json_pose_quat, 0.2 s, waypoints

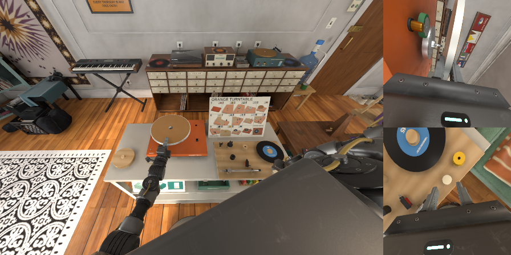R 186 -604 77, 17 -30 -94, -87 -49 0, 44. L 610 -82 130, 86 -52 -2, 1 -1 100, 14. Base. Head -24 49. Camera 123 -35 790, 60 -27 -75, -41 -91 0
{"right": {"position": [0.186, -0.604, 0.077], "rotation": [0.088, 0.850, -0.496, 0.152], "gripper": 0.044}, "left": {"position": [0.610, -0.082, 0.130], "rotation": [0.609, 0.623, 0.349, 0.345], "gripper": 0.014}, "base": [0.000, 0.000, 0.000], "head": [-0.419, 0.854]}

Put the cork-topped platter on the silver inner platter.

{"right": {"position": [0.186, -0.602, 0.078], "rotation": [0.088, 0.850, -0.496, 0.153]}, "left": {"position": [0.609, -0.082, 0.125], "rotation": [0.618, 0.615, 0.344, 0.349], "gripper": 0.000}}
